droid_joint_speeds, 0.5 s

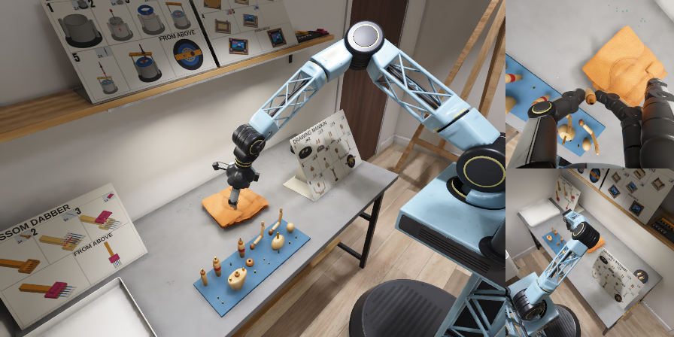R joints -2 56 57 99 108 -48 -41, 660 478 166, 24 14 -96, 65 -76 5, 13, tips 0 -19 175, 30 106 172, 0 17 177, -30 98 175. Torso joints 519. Base. Camera -63 919 880, 66 -49 -57, -63 -78 -6

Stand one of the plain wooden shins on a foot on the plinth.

[0.32, -0.04, 0.02, -0.02, 0.09, 0.00, -0.17, 1.00, 0.000, 0.000, 0.000, 0.000, 0.000, 0.000, 0.000, 0.000, 0.000, 0.000, 0.000, 0.000, 0.000, 0.000, 0.000, 0.000]
